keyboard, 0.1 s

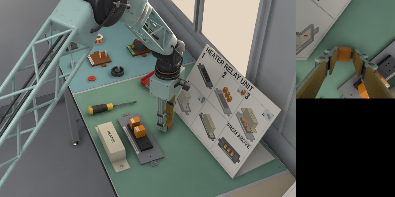R 66 1173 1182, 0 100 0, -50 0 -87, 42. Base. Camera 1206, 0 67 75, 100 0 0

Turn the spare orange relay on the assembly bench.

> r2 x10
